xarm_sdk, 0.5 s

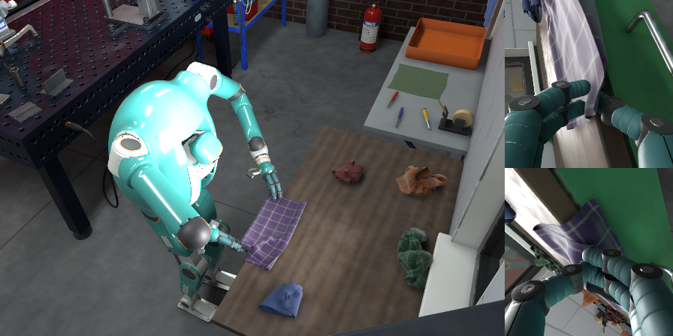R 328 -156 801, 80 24 -55, -58 50 -64, 0, tips 0 -1 141, 12 2 144, -12 4 145. L 358 123 791, 64 -64 -42, -30 30 -91, 0, tips 0 9 143, 12 -6 145, -12 -9 145. Base. Camera 806 -933 2078, -33 63 -70, 91 42 -4
right.set_servo_cartesian([327.8, -155.9, 801.2, -130.3, 32.4, -98.1])
right.set_gripper_position(0)
right.move_thumb(0.0, -0.8, 141.2)
right.move_index(11.5, 2.0, 144.4)
right.move_middle(-11.5, 4.1, 145.1)
left.set_servo_cartesian([357.8, 122.6, 790.5, -115.1, -0.1, -134.9])
left.set_gripper_position(0)
left.move_thumb(0.0, 8.7, 142.8)
left.move_index(11.5, -6.4, 144.7)
left.move_middle(-11.5, -8.6, 144.8)
base.move(0.0, 0.0, 0.0)

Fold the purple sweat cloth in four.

right.set_servo_cartesian([350.5, -159.0, 834.1, -130.9, 20.6, -87.9])
right.move_thumb(0.0, 12.9, 133.0)
right.move_index(11.5, -10.5, 138.0)
right.move_middle(-11.5, -10.1, 137.6)
left.set_servo_cartesian([358.0, 122.6, 790.9, -115.1, -0.1, -134.9])
left.move_thumb(0.0, -8.5, 133.2)
left.move_index(11.5, 7.6, 138.0)
left.move_middle(-11.5, 6.0, 138.0)
